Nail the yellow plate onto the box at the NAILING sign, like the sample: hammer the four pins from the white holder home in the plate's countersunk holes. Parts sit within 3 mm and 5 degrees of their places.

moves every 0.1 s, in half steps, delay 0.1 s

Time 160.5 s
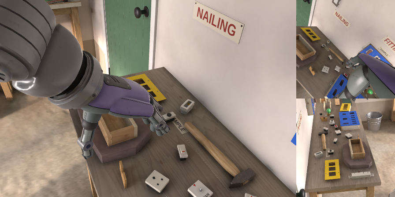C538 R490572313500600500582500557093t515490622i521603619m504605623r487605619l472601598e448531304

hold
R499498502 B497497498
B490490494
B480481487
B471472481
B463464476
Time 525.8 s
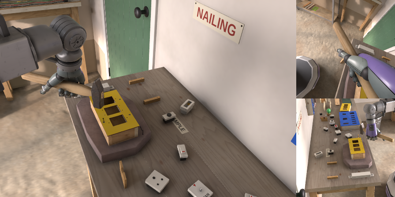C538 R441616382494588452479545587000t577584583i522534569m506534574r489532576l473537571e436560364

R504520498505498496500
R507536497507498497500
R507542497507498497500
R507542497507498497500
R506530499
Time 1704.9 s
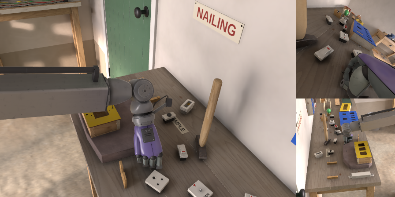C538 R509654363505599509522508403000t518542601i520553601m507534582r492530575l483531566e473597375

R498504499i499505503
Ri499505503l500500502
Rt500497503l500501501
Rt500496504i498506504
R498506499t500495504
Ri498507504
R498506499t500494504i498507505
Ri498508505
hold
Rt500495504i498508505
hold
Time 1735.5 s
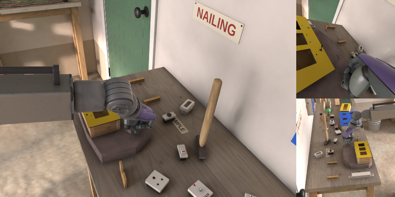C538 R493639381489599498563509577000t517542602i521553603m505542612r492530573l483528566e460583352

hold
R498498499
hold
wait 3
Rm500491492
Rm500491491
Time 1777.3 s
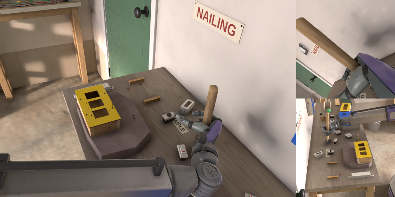C538 R539620384457500590590500543029t516488622i519535604m506528576r492523581l477534581e511618322

Rt525519503i502511499m500509506r497511496l496505494
Rt552550493i502514489r497511497
Rt555579474i502506484
Rt523591456i501502487
Ri501494490m500501502r500501502
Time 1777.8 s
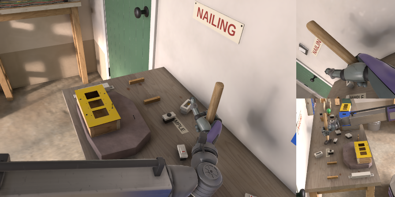C538 R539620384457500590590500543000t573545610i521544590m506537581r489534577l475538575e512618322

Ri501500500r500501501l497500500
Ri500500499m500501500
Ri500500499l497500499
Rm500500498r500500499
Ri500499497m500500498
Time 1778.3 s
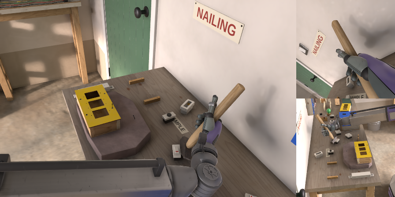C538 R539620384457500590590500543000t579583583i522542585m506538581r489535579l473539576e511619322

R500496500500500500500i500499497m500500497
R508496503501500498500i500499497
R513496506501500496500i500498496m500499495r500499496l500499498
R518496509502500494500i500499496
R518496509502500494500i500499496m500499495
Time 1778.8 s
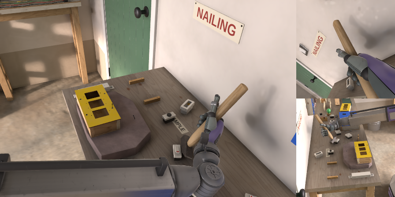C538 R541620385457500590590498543000t579583583i522540580m506538577r489535579l473539576e513619323

R519496508502500494500i500499496r500499496l500499498
R514496504502500494500i500499496m500499495
R508496503i500499496
Ri500499496l500499498
Ri500499496r500499496
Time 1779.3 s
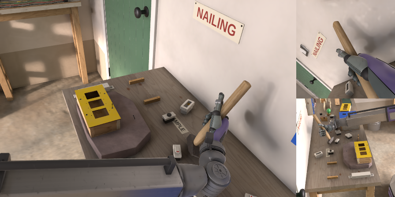C538 R545620387456499590590493543000t579583583i522539575m506536575r489534577l473538574e517620325

Ri500499496
Ri500499496m500499495l500499498
hold
Ri500499496
Rr500499496l500499498
Ri500500496
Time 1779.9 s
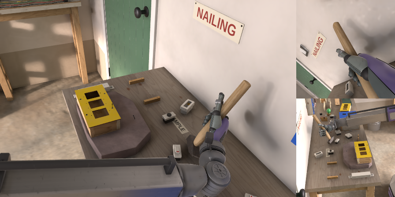C538 R545620387457499590590493543000t578583583i521536572m506536575r489534577l473537573e517620325

Ri500500496
hold
Ri500500496m500500495l500499498
Ri500500496
Rr500499496
Ri500500496
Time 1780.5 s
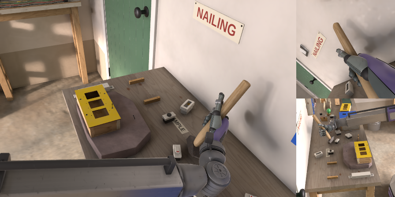C538 R545620387457499590590493543000t578583583i521535571m506535574r489533576l473536571e517620325

hold
hold
R497486498i500500496
R497474498
R495454497
R493438496
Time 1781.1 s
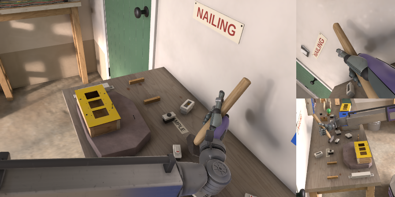C538 R544617387457499590590493543000t579583583i521535570m506535574r489533575l473536571e517619325

R484426492i500500496
R473422487
R464422481m500500495
R458424480
R464438481l500499498
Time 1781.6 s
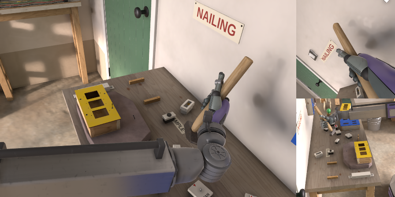C538 R539600384457500590590493543000t579583583i521534569m505535574r489533575l473536571e512604322

R473454487
R486474493r500499496
hold
hold
hold
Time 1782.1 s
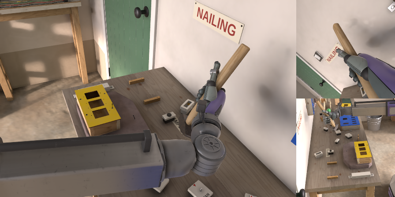C538 R535592382457499590590493543000t579583583i521534569m505535573r489532575l473536570e507596320

R498494499497500501500i500500496
R498484499e497484501
R497470498e497470501
R497454498e498456499
R498450499e499452497
R499450497e503450499
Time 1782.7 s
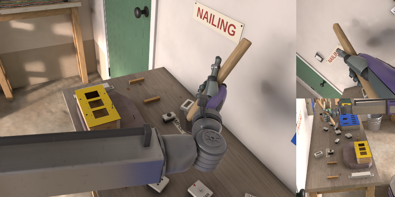C538 R534587382457500590590493543000t579583583i521534569m505535573r489532575l473536570e506591320

R498452499e501452498
R498452499e497454501
R498452499e499454502
R498458499e500460500
R498470499e500470500
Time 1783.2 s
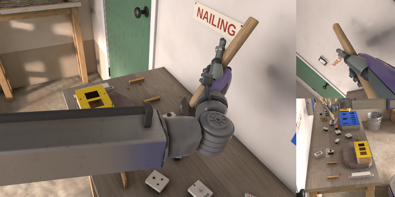C538 R535576382457500590590493543000t579583583i521534569m505535573r489532575l473536570e507580320

R498470499e499470502
R499474497e498474499
hold
hold
R497496498
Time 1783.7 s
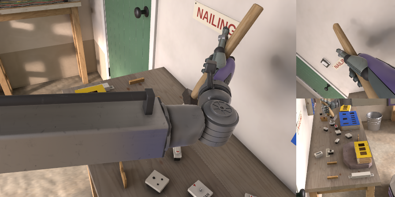C538 R535570382457500590590493543000t579583583i521534569m505535573r489532575l473536570e507573320

hold
hold
R488498507492498497500
R478502515486496496500
R461504527477492492500
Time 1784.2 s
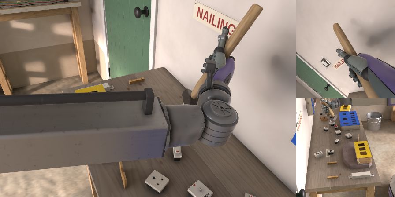C538 R534570382456501590590493544000t579583583i521534569m505535573r489532575l473536570e506573320

R446508534470488487500m500500495
R436510542466486487500
R436510542464484486500
R438510543463484487500
R438510543461484486500
